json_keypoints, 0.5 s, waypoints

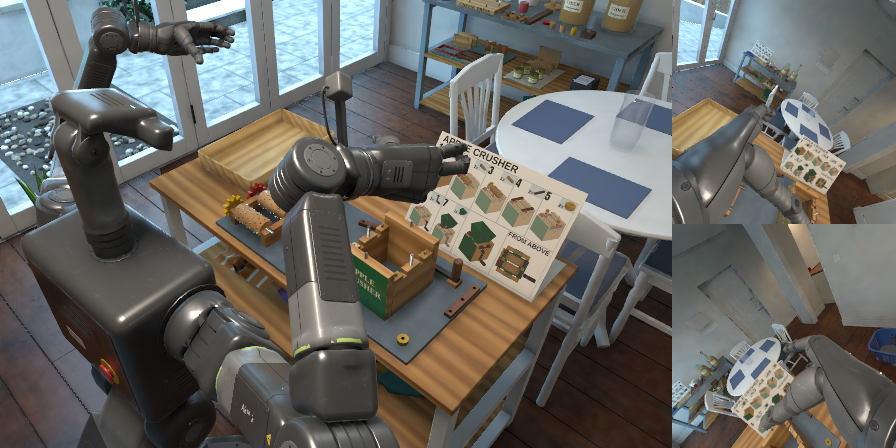R 328 -311 628, 85 40 -35, 42 -91 -2, 96, tips 15 -12 123, 23 106 124, 6 106 125, -10 40 66, -21 39 60. L 455 272 574, 41 -84 -36, -89 -45 6, 96, tips 15 36 106, 21 -130 107, 4 -130 108, -13 -131 104, -31 -125 83. Base. Camera -241 -642 1035, 58 50 -65, 65 -76 0
{"right": {"points": [226.4, -359.1, 669.4, 304.1, -258.6, 629.1, 352.4, -364.0, 626.2], "thumb": [15.0, -12.3, 123.0], "index": [23.2, 105.5, 124.3], "middle": [6.1, 106.3, 125.3], "ring": [-10.1, 40.2, 66.4], "little": [-21.4, 39.1, 60.0]}, "left": {"points": [406.1, 373.0, 617.3, 403.1, 245.8, 577.5, 506.3, 298.4, 570.9], "thumb": [15.2, 36.3, 106.1], "index": [21.0, -129.6, 106.8], "middle": [3.8, -130.3, 108.1], "ring": [-12.7, -130.8, 104.5], "little": [-30.7, -125.0, 83.4]}, "base": [0.0, 0.0, 0.000]}

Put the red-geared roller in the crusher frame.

{"right": {"points": [225.2, -361.6, 669.6, 303.0, -261.1, 629.5, 351.4, -366.5, 626.9], "thumb": [14.9, -12.0, 123.1], "index": [22.6, 105.6, 124.3], "middle": [5.4, 106.3, 125.3], "ring": [-10.1, 40.4, 66.3], "little": [-21.1, 38.7, 60.2]}, "left": {"points": [405.0, 370.6, 618.6, 402.2, 243.4, 578.8, 505.4, 296.0, 572.4], "thumb": [14.9, 36.6, 106.0], "index": [21.0, -129.5, 107.3], "middle": [3.9, -130.0, 107.7], "ring": [-12.7, -130.9, 104.4], "little": [-30.4, -125.2, 83.3]}, "base": [106.9, -35.1, -0.094]}
